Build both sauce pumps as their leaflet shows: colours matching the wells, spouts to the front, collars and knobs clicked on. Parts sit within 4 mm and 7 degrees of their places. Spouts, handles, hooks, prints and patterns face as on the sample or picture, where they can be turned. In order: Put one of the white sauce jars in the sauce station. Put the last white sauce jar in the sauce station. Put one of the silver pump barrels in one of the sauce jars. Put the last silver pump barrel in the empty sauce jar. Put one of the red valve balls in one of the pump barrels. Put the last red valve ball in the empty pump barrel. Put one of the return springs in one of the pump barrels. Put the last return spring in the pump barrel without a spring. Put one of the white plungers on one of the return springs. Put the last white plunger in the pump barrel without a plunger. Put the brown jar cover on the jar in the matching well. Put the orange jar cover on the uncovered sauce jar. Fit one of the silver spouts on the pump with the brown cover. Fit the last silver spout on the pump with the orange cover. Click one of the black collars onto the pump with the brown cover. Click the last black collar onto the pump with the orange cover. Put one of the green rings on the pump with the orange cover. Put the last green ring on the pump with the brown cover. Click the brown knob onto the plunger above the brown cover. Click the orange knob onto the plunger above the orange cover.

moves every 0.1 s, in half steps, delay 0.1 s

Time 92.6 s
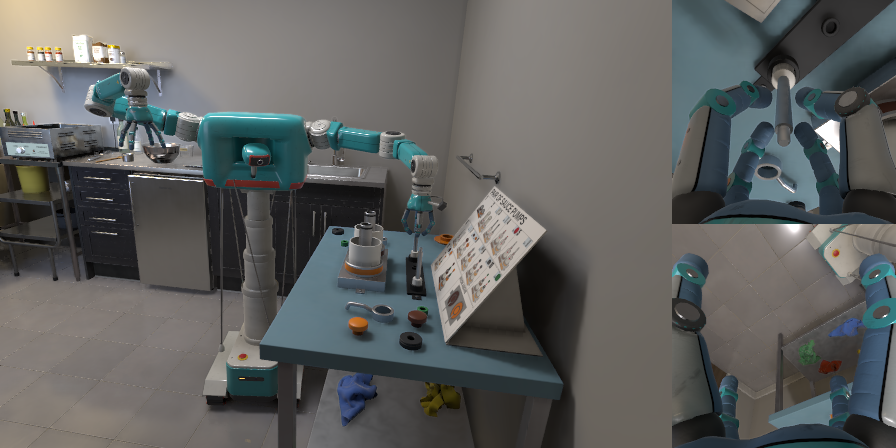C517 R334542592501600499600499500126t500427623i572500623m500572623r428500623e278509635 L571601555500600501487501401029t500521623i521500623m500479623r479500623e553537623

L499496503
hold
Lt500496500i496500500m500504500r504500500
Lt500495500i495500500m500505500r505500500
Lt500495500i495500500r505500500
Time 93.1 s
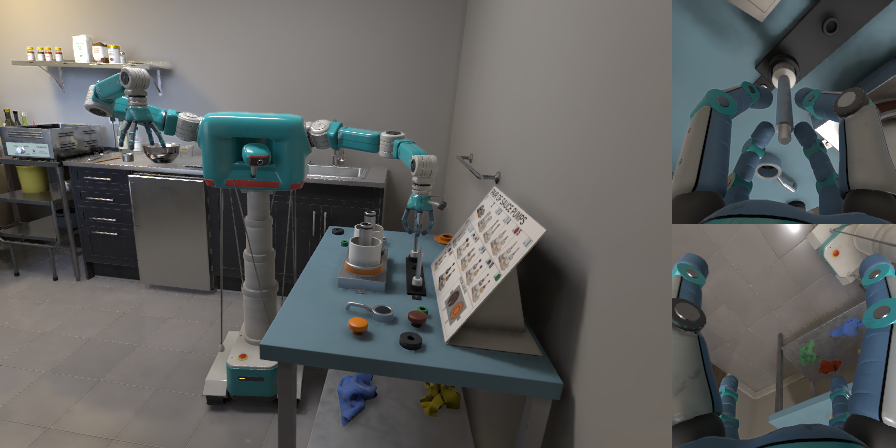C517 R334542592501600499600499500126t500427623i572500623m500572623r428500623e278509635 L571600555500600501487501401023t500518623i519500623m500481623r481500623e554537624

Lt500495500i494500500m500505500r505500500
Lt500495500i494500500m500505500r505500500
Lt500495500i494500500m500505500r505500500
Lt500495500i494500500m500505500r505500500
Lt500495500i494500500m500505500r505500500
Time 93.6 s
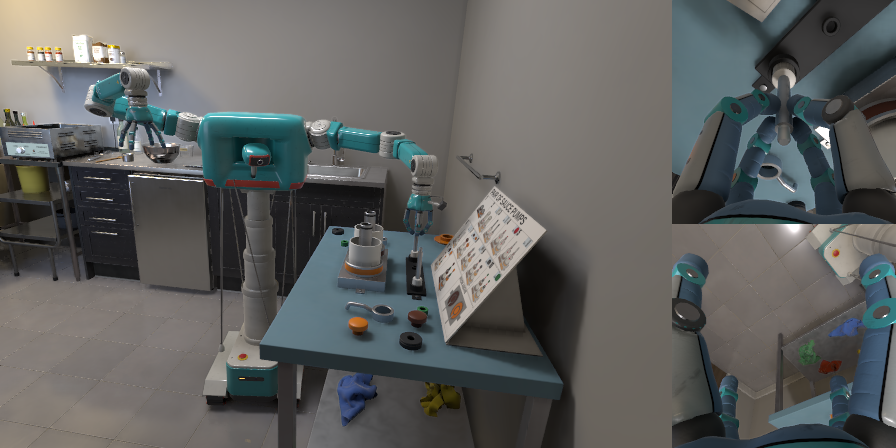C517 R334542592501600499600499500126t500427623i572500623m500572623r428500623e278509635 L571600555500600501487501401011t500511624i512500624m500487624r487500624e554537624

Lt500499499i497500499m500502499r502500499
Lt500491494i486500491m500514492r513500492
Lt500483489i475500482m500525483r524500483
Lt500478484i470500475m500530476r530500476
L501492502t500480486i471500477r529500478
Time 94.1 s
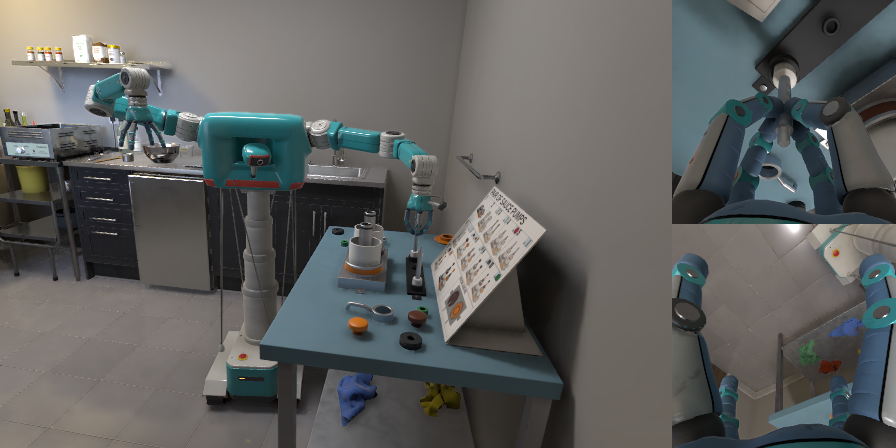C517 R334542592501600499600499500126t500427623i572500623m500572623r428500623e278509635 L571601555500600501487501401007t500509622i509500623m500489623r489500623e554537624

L501470502r529500478
L498442501i472500478
L486416500
L473398498502500499500
L457396496
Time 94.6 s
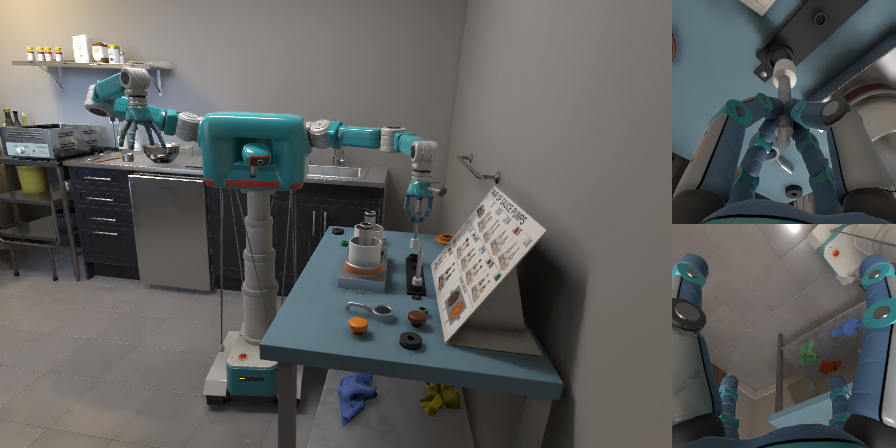C517 R334542592501600499600499500126t500427623i572500623m500572623r428500623e278509635 L568584554501600501487501401006t500509622i509500622m500489623r489500622e554530624

L443402496
L433410495
L426416495
L419422492
L415428493
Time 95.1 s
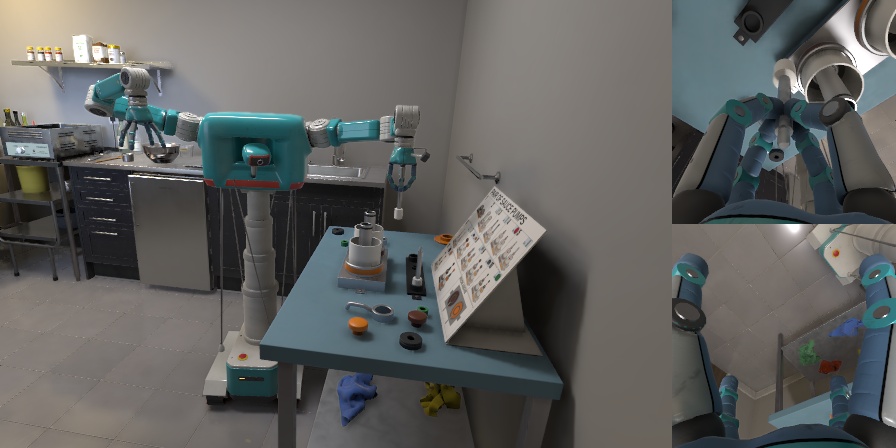C517 R334542592501600499600499500126t500427623i572500623m500572623r428500623e278509635 L547559551501600501487501401006t500509622i509500622m500489623r489500622e551522621

L413440494e479474475
L417454493
L438480496
L464504499
L486508500
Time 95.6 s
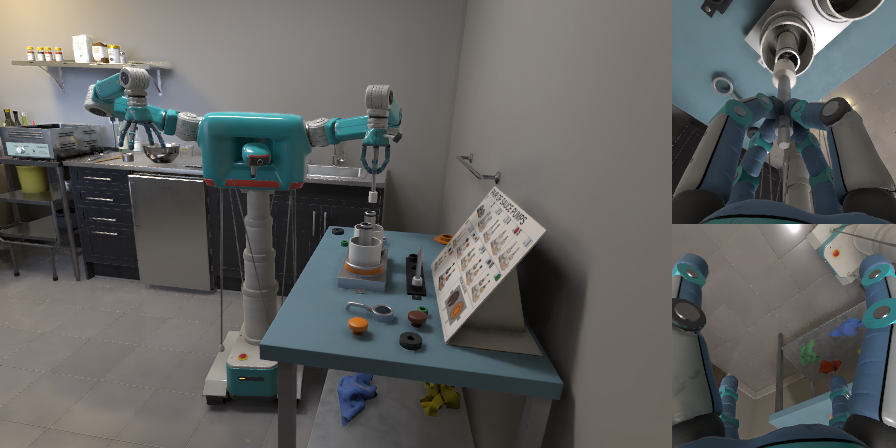C517 R333543592501600499600499500126t500427623i572500623m500572623r428500623e278509635 L531552550501600501487501401006t500509622i509500622m500489623r489500622e547518616

hold
hold
L504516502501500502500
L506532501
L506532501501500502500
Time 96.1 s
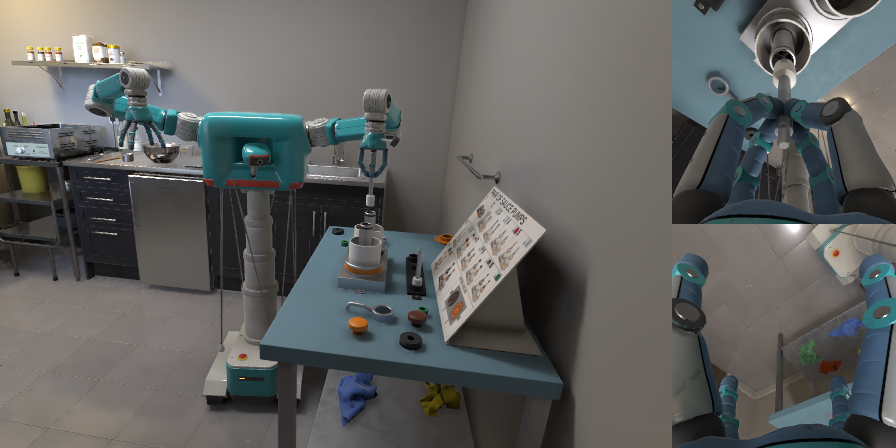C517 R334542592501600499600499500126t500427623i572500623m500572623r428500623e278509635 L531557550500600502487502401006t500509622i509500622m500489623r489500622e548520616

L503524501
L499524503
L499528503i472499479m499530477r529499478
L501540502
L501552502
